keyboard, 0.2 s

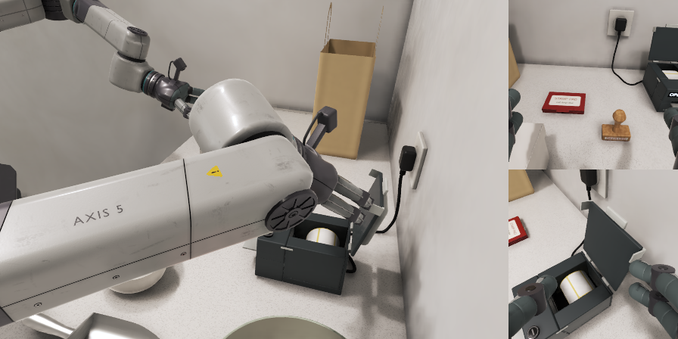R 123 274 449, 56 62 55, 69 2 -72, 66, tips 0 -42 146, 12 41 147, -12 41 147. L -76 291 822, 91 31 -26, -28 0 -96, 126, tips 0 75 146, 12 -74 147, -12 -74 147. Camera 474, 2 47 88, 100 -4 0

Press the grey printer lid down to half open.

R> d33 f5 s11 i1 q2 l1 L> x1
